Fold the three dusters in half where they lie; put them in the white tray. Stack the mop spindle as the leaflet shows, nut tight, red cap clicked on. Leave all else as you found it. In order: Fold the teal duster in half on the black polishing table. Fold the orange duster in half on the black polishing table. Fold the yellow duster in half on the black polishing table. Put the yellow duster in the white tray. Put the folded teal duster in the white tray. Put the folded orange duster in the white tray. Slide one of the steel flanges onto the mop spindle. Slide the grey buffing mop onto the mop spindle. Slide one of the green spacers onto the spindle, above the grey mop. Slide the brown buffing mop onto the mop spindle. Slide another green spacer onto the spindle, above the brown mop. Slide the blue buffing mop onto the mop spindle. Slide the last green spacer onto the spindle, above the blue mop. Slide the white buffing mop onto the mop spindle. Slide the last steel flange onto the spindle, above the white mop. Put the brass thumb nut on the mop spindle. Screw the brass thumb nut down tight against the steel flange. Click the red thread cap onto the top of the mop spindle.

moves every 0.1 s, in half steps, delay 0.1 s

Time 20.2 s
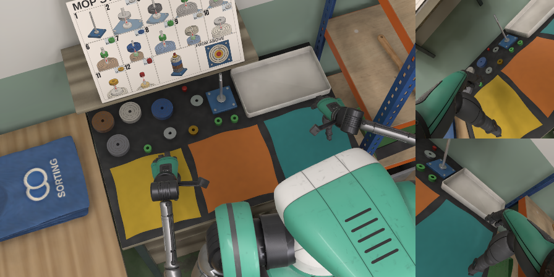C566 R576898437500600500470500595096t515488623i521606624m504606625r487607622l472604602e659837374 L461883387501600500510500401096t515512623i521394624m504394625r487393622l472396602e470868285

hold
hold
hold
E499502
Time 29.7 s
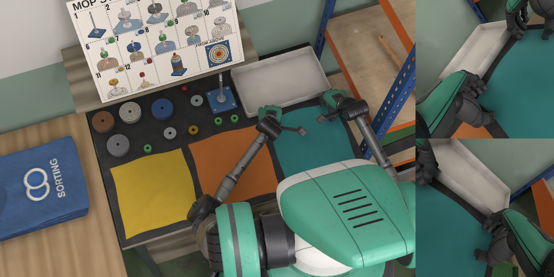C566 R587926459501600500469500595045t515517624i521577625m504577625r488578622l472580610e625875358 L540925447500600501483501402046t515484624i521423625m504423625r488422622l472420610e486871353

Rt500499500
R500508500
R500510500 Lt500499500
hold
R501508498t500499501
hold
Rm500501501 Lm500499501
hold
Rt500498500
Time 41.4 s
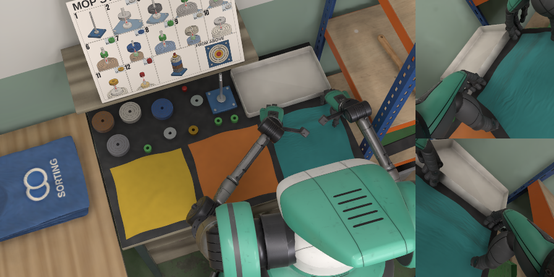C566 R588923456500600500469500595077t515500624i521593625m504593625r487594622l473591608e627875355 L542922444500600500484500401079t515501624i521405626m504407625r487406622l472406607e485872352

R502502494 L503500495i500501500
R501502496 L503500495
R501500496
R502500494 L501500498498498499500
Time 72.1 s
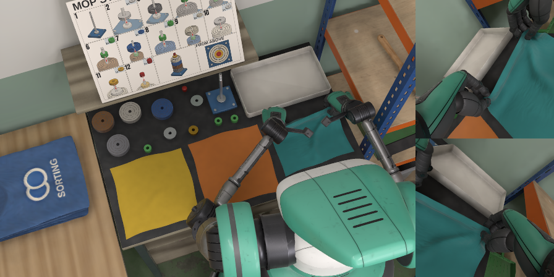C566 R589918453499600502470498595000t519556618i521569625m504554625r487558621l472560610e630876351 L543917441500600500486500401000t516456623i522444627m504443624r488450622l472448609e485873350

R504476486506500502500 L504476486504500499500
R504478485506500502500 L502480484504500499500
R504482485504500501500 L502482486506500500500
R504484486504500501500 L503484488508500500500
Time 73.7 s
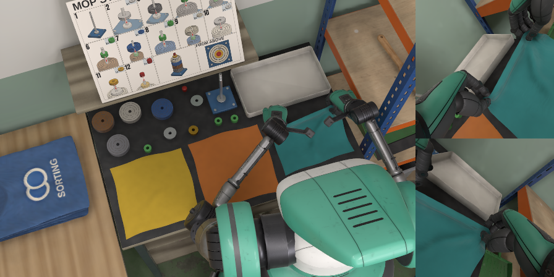C566 R589914453499600501469498595000t519556618i521569625m504554625r487558621l472560610e630875353 L543913441501600502486502401000t516456623i522444627m504443624r488450622l472448609e485873350

R499532504 L498530506498500501500
R500534500 L499532502
R501534496 L500534500
R501530496 L501532498
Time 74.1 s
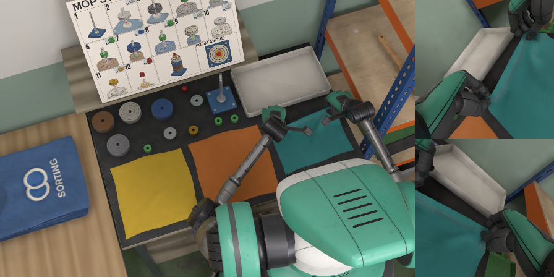C566 R589921454499600500469500595000t519556618i521569625m504554625r487558621l472560610e629876352 L543920442500600500486500401000t516456623i522444627m504443624r488450622l472448609e486873350

R501518496 L501520498
L501506498
hold
hold
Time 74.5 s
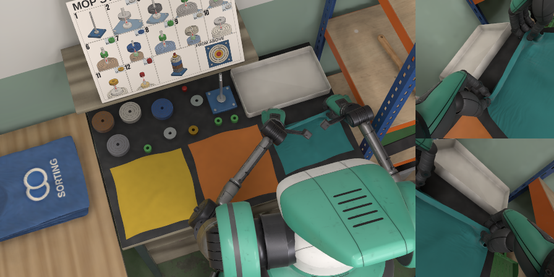C566 R589924453499600500469499595000t519556618i521569625m504554625r487558621l472560610e628876352 L543923442500600500486500401000t516456623i522444627m504443624r488450622l472448609e487873350

R500500500498500499500t501518489r500501500 L498500499t504470483i497524489m500507497
Rt498502498i500493498m500502499r500509502l499508501 Lt501486493i498510496m500497500r499489502l498490502
R501496498t496469507i500511501m500518502r500520503l499523501 L499498498t499518503i499483501m500480503r499473503l498475502
R501494498501500498500t496449508i500523501m500537501r500532500l500531498 L499496498t499542502i499465499m500467502r500464501l500463498
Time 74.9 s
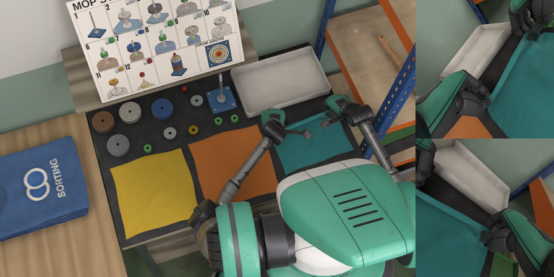C566 R589924453500600500469500595000t518551620i521570625m504559625r487568623l471571611e628876352 L543923442500600500486500401003t515457622i521441627m504437625r487437624l470436612e486873350

R501494498t497450505i500525500m500534500r500524499 L499492498t500546501i500466499r501474499l501473497
R499492498t499468499i500514499m500519499l502512496 L501490498t500529499i500478498m500482499l502486497
R501492498t500487498m500508499r500507499l501505498 L501492498r500491498l501493497
R500492500 L500492500t500502500l501495498
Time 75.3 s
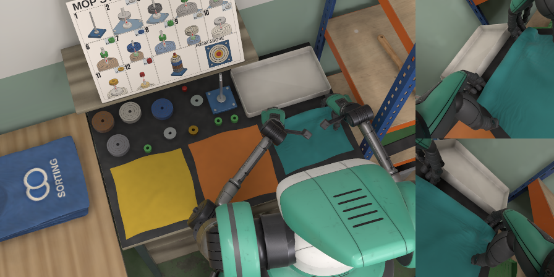C566 R589922453501600500469500595078t515500625i521594625m504593626r487592622l473593608e629876352 L543921442500600500486500401079t515501624i521406626m504407626r488410623l472408608e486873350

R501490498 L500490500r500495499
R501490498 L501490498
R501490498 L501490498
R501490498 L501492498
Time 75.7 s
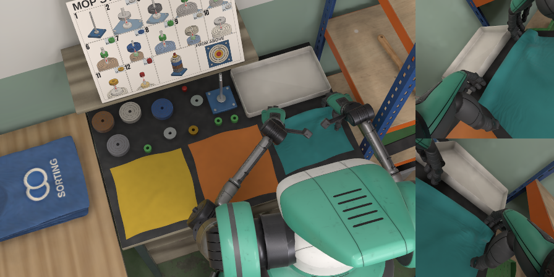C566 R589920452500600500469500595080t515500624i521594625m504595625r487595622l472596607e629876352 L543920441500600500486500401080t515501625i521406626m504406626r487405622l472404607e486873350

R501490498 L501490498
R501492498 L501490498
R501490498 L501490498
R501490498 L501490498
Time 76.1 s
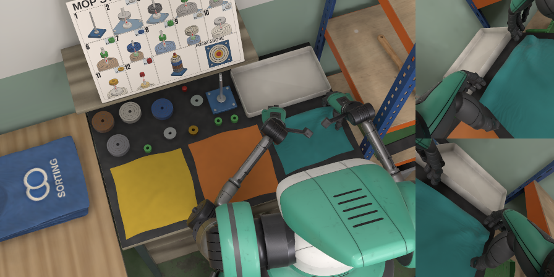C566 R589918452500600500469500595080t515499624i521594625m504595625r487595622l472596607e630876352 L543918441500600500486500401080t515501625i521406626m504406626r487405622l472404607e486873350

R501490498 L501492498
R501490498 L501492498
R500490500 L501492496e493496504
R500492500 L501490496
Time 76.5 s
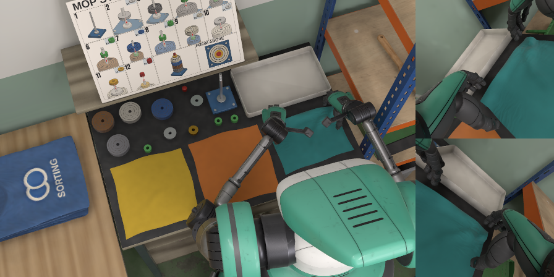C566 R589916452500600500469500595080t515499624i521594625m504595625r487595622l472596607e630876352 L543916440500600500486500401080t515501625i521406626m504406626r487405622l472404607e485873350

R501492498 L501492498
R501492498 L501492498
R501492498 L501492498
R501492498 L501494498
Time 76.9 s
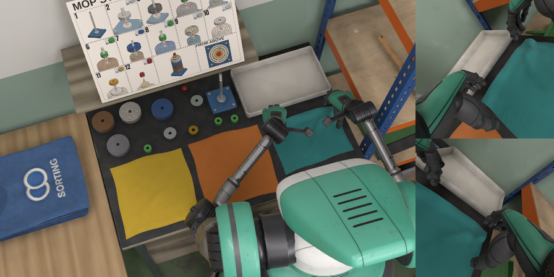C566 R589915451500600500469500595080t515499624i521594625m504595625r487595622l472596607e630876352 L543914440500600500486500401080t515501625i521406626m504406626r487405622l472404607e484873350

R501494498 L501494498
R500496500 L499494498
hold
R500498500
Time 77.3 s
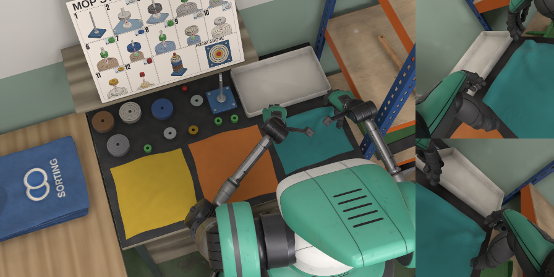C566 R589914451500600500469500595080t515499624i521594625m504595625r487595622l472596607e630875352 L543913440500600500486500401080t515501625i521406626m504406626r487405622l472404607e484873350

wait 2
R501508498 L503508497
R501518498 L504518493500498500500
R499524496 L503524490
R499526496 L503526490500496500500
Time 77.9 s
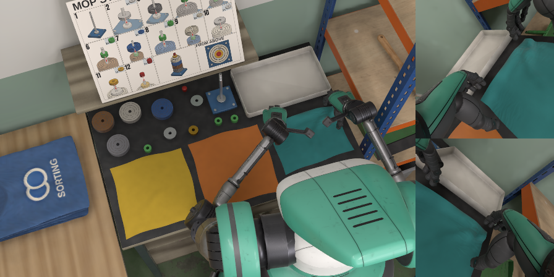C566 R589916451500600500469500595080t515499624i521594625m504595625r487595622l472596607e630876351 L544916439500600500487500401080t515501625i521406626m504406626r487405622l472404607e484873349

R499528496 L503528488
R499528496 L505528489500498500500
R501526496 L505526491500498500500
R501522496499502502500 L502520492500498500500
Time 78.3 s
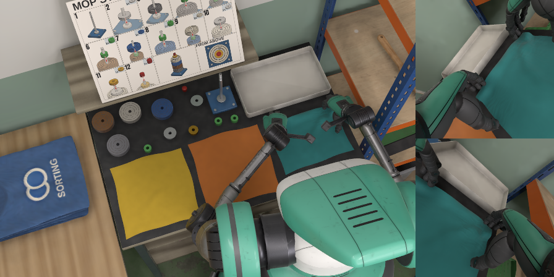C566 R589922450500600500469500595080t515499624i521594625m504595625r487595622l472596607e630876350 L544922436500600500488500401080t515501625i521406626m504406626r487405622l472404607e486875346

R499512498 L501510496
R498504499500500500500 L501504498
hold
hold
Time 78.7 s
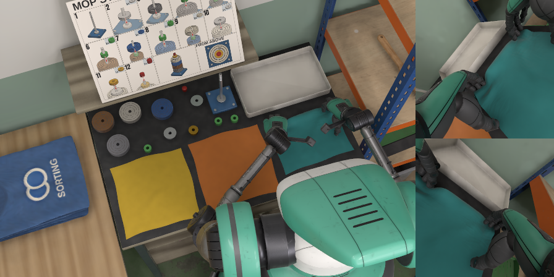C566 R589925450500600500470500595080t515499624i521594625m504595625r487595622l472596607e629877349 L545924436500600500489500401080t515501625i521405626m504406626r487405622l472404607e486875346

hold
L500500500
R500502500 L500502500
R500506500 L500506500
R500506500 L500508500
R500506500 L501506498
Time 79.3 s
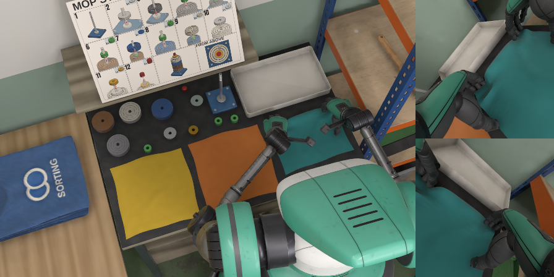C566 R589926450500600500470500595080t515499624i521594625m504595625r487595622l472596607e629877349 L545925436500600500489500401080t515501625i521406626m504406625r487405622l472404607e486875346

R500508500 L501508498
R500508500
R501508498
hold
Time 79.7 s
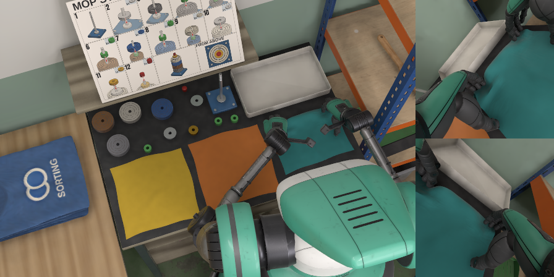C566 R589926450500600501470499595079t515499624i521594625m504594625r487595622l472596607e629877349 L545925436500600501489501401080t515501625i521405625m504406625r487405622l472404607e486875346

R500508500
hold
Li500501500
hold
Lm501499500
hold
R502508499t500506500i500494500m500495500r500496500l500496502 L498508499t500496500i500505500m500505500r500505500l500504502
R502510499498500499500 L498508499500500500500
R501510498500500500500i500495500r500496500l500496501 Lt500496500i500506500m500505500r500505500l500504502
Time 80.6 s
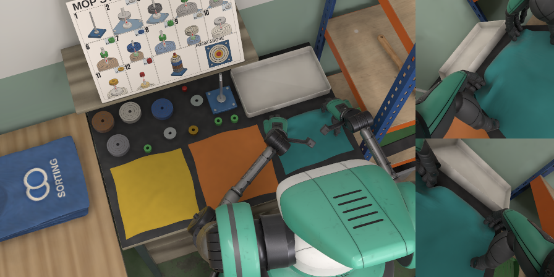C566 R589926450500600501470499595076t515501624i521591625m504594625r487593622l472593608e629877349 L545925436500600502489502401077t515499625i521407625m504407625r488408622l472406608e486875345

Rt500507500i500494500m500494500r500495500l500495501 L499508496t500496500i500506500m500505500r500505500l500504501
Ri500494500l500493501 Lt500495500i500507500m500505500r500505500l501504501
Rt500508500i500494500r500495500l500493501 L501510498t500495500i500507500m500505500r500505500l500504500
R502508501t500503501i500494501m500495501r500495500l500495500 Lt500495500i500507500m500505500r500505500l500500499
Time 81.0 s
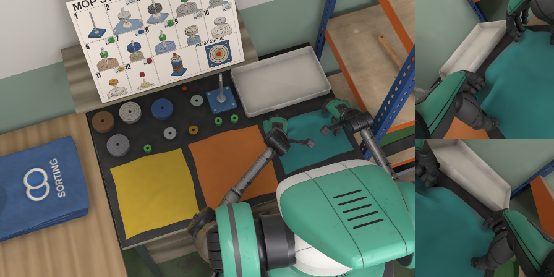C566 R589926450500600501470499595072t515501624i521586625m504591625r487587622l472585609e629877349 L545925436501600502489502401072t515497624i521411625m504410625r488414622l473415610e486875345

Rm500494501r500495500l500496500 Lt500494500i500507500m500505500r500505500l499498499
Ri500495500r500495500l500496500 L499510498m500505500r500505500l499497498
R503510497t500501500m500495500r500495500l500496500 Lt500493500i500507500m500505500r500505500l499497498
Rt500501500r500495500l500496500 Li500507501m500505501r500505500l499497498
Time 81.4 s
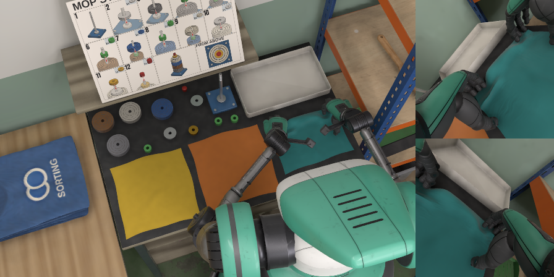C566 R589926450499600502470498595070t515501624i521583626m504589625r487581622l472579609e629877349 L545925436501600502489502401068t515496624i521414625m504413625r488420622l473417611e486875345

Ri500495500m500495500r500495500l500496500 Lt500493501m500505501r500505500l499492498
Rm500495500r500495500l500496500 Lt500493500i500501500m500505500r500505500
Ri500495500m500495500r500495500l500496500 Lm500505500r500505500
Ri500495500m500495500r500494500l500496500 L499510496m500505500r500506500
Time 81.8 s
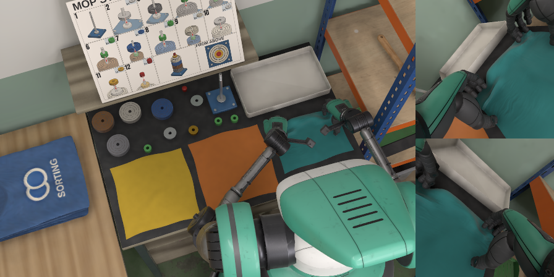C566 R589926450499600502470498595067t515501624i521580626m504586625r487576622l472574609e629877349 L545925436501600502489502401063t515493624i521415625m504415625r488426622l472411609e486875345

Ri500495500m500495500r500494500l500495500 Lt500494500m500501500r500506500
Ri500495500m500495500r500494500l500495500 Lt500494501r500506500
Ri500495500r500494500l500495500 Lr500506500
Ri500494499m500495500r500494499l500494500 Lt500495500m500501500r500506500
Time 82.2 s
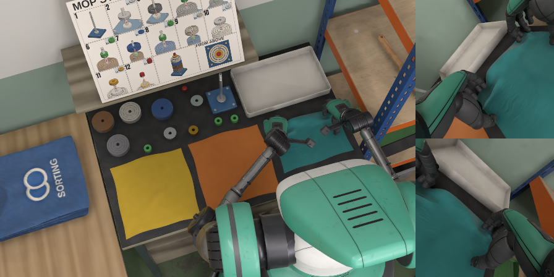C566 R589926450499600502470498595064t515501624i521579626m504582625r487570622l472568609e629877348 L545925436501600502489502401060t515490625i521414625m504415625r488432622l472410609e486875345

R503512497i500494499m500495500r500494499l500494500 L499510498r500506500
Rr500494500l501494500 L499510498500500500500m500501500r500506499
Ri500495500m500495500r500495500l501494500 Lt500495500r500506499
Rm501500500r500495500l500494500 L499508498r500506500
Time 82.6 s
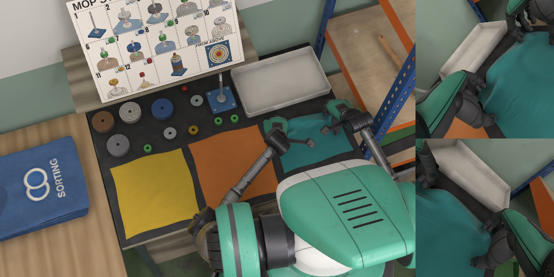C566 R589926450499600502470498595062t515501624i521575625m504581625r487562622l472561609e629877349 L545925436501600502489502401060t515489625i521414625m504414625r488440622l472410609e486875345

R503510497i500495500r500495500l500494500 Lr500505500
Ri500494500r500495500l500494500 Lt500495500r500505500
Rt500507500i500496499m500499500r500506500l499502501 Lm500501500r500505500
R501512496t501523499i499489497m500494499r500514500l500520500 Lr500505500
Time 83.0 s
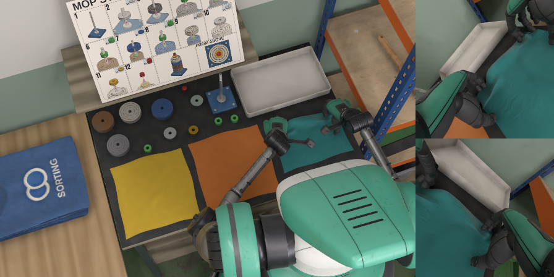C566 R589926450499600502470498595061t515501624i521575626m504581625r487557622l472553610e629877348 L545925436501600502489502401059t515488625i521414625m504414625r488446622l472410609e486875345

Rt502537495i499480495m500489498l501519499 L498510499r500505500
Rt503543492i499478494m500487497r500505500l501511499 Lt500495500r500504500
Rt504541490i500481495m500487498r500495500l501497499 Lt501487498i500508500m500504499r499478501
Rt502523492i500483496m500487499r500489500l500489500 Lt502473494i500516499m500508499r500469500l500501500
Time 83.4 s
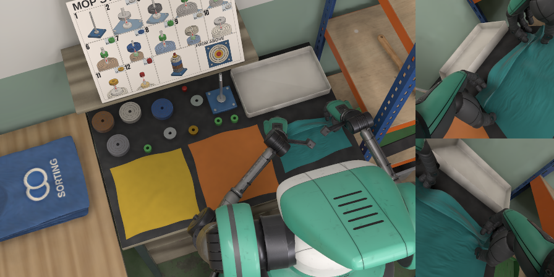C566 R589927450500600501470499595010t517538620i520557622m504569622r487570622l472571609e629877349 L545925436501600502489502401058t514488625i521414625m504414625r487451622l472410609e486875345

Rt501515494i499483496m500488499r500489500l500489500 Lt504459488i499522497m500512498l501502501
Rt502517493i499483495m500490499r500491500l500491500 Lt503468489i499523496m500513498r501492499
Rt502519491i499481493m500490498r500492500l500492500 Lt502482493i499521496m500513498r500503499l500502501
R505510497t503521490i499479492m500491498r500493500l500493500 Lt501492498i500514497m500513499r500507500
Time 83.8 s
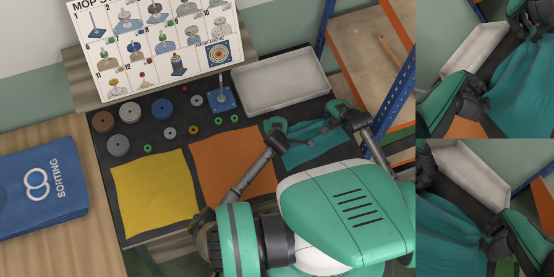C566 R589926450499600502470498595001t516539620i522553624m504558623r487556622l472558609e629877349 L545925436501600503489503401005t518449614i520434623m504424623r488425622l473411609e486875345

Rt503522490i497479492m500492498r500494499l500494500 Lt501493498i500513497m500512499r500507500l500501500
Rt503524489i498477491m500491498r500495499l501495500 Lt501491497i500514496m500510499r500506500l500499500
Rt504527488i498476490m501491498r500496500l501496500 L499508496t501490496i499516496m500508499r500505500
Rt504528486i498476488m501491497 Lt501489495i499517495
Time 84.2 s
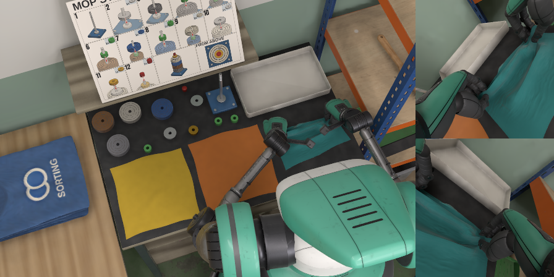C566 R588926450499600502470498595000t515537622i521551626m504553623r487549621l472551610e629877349 L545925436501600503489503401000t518448616i521435624m504435623r487434621l473414610e486875345

Rt505530485m501490496 Lt501488494i499518494m500507498r500503500
Rt505531485 Lt501487493i500519494r500503500
Lm500507498
Rm500490496 Lt501486493
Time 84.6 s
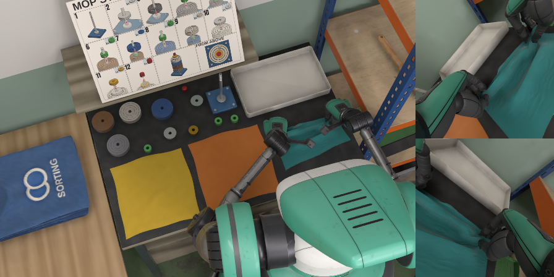C566 R589926450499600502470498595000t515538622i521550626m505552624r487547622l473549610e629877349 L545925436501600503489503401000t518448617i521435625m504437624r487438621l472413610e486875345

Ri497476488 Lt501486492i499520493m501507498r500502500
Lt501485492m501507498
hold
Rt504531485m500490495 Lm500508497
Li500521493r500501500
hold
Lt501484491
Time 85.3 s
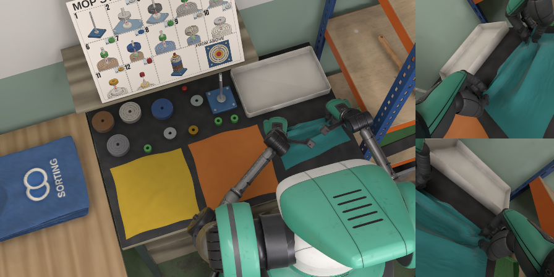C566 R589926450499600502470498595000t515538622i521550626m503552624r487547622l473549610e629877349 L545925436501600503489503401000t518449618i522436625m504437624r487440622l472413610e486875345

Lm500508497r500501500
R505512495
R505506495496500499500 L501504496495500503500i498521492
R505500495494500498500 L501498496493500502500r500501500
R505494495 L501494496m500508497
R505488495496500499500m502490495 L499488496495500503500t501483490r500501500
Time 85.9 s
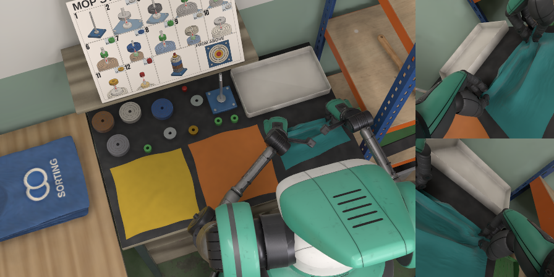C566 R589925450500600500469500595000t515538622i522550626m503552624r487547622l473549610e630877349 L545924436500600501490501401000t518448618i522436625m504439624r487441622l472413610e486875346

R503482495 L499482496
R503476495 L501478496498500501500r500501500
R504474493 L502476494
R504474493 L500474494
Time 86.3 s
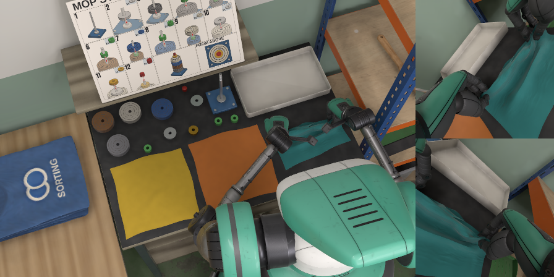C566 R590921449500600499469501595000t515538622i522550626m505551624r487547622l473549610e631876348 L545921435499600499490499401000t518448618i522436625m504439624r487441622l472413610e486875346

R505472491 L503472490
R506472487 L503472488
R506472485 L504470486
R504470485 L502470486
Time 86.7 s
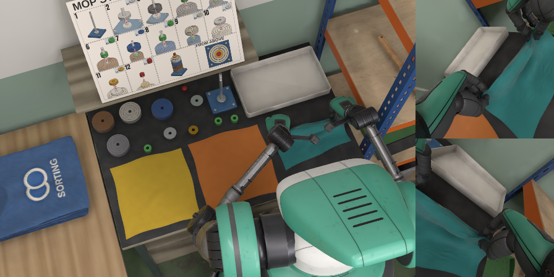C566 R591915446500600499469501595000t515538622i522550626m505551624r487547622l473549610e633876347 L546915433499600499490499401000t518448618i522436625m504439624r487442622l472413610e485875346

R504470485 L502468484
R507470483 L505468483
R507470483 L505470483
R507470483 L504472485
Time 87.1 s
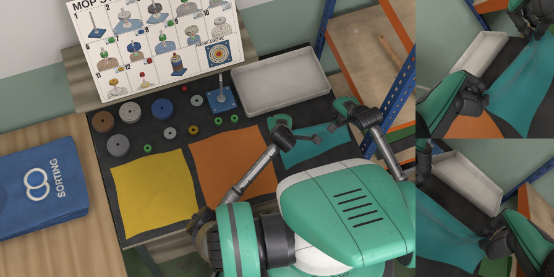C566 R592909443500600499469501595000t515538622i522550626m505551624r487547622l473549610e635876345 L547908429499600499490499401000t518448618i522436625m504439624r487442622l472413610e485875345

R507472483 L504472485
R507474483 L504472485
R506474485 L504472485
R506474485 L506474485
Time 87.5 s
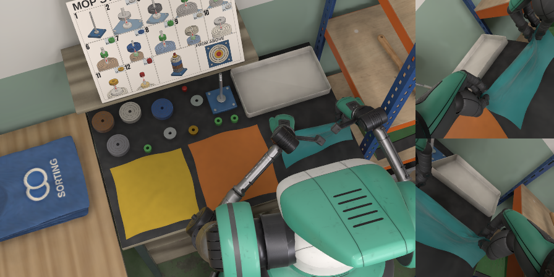C566 R593903439500600499469501595000t515538622i522550626m505551624r487547622l473549610e637875343 L547902426499600499490499401000t518448618i522436625m504439624r487442622l472413610e485875345

R506476485 L506476487
R504480485 L504478486
R504480486 L504478486
R506480487 L504480486
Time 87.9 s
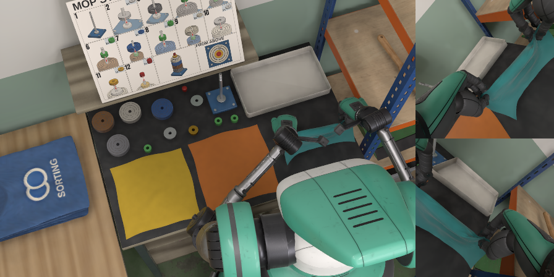C566 R594898436500600499469501595000t515538622i522550626m505551624r487547622l473549610e639875342 L549897423499600499490499401000t518448618i522436625m504439624r487442622l472413610e485875345

R505484489 L503482488e497498505
R505488491 L503486490
R502492494
R501496498 L501498498
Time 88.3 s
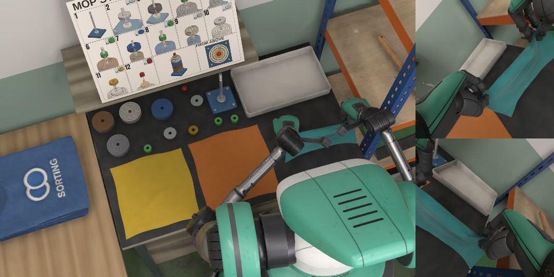C566 R595895434500600499469501595000t515538622i522550626m505551624r487547622l473549610e640875341 L549894421499600499490499401000t518448618i522436625m504439624r487442622l472413610e485875345

hold
hold
hold
hold
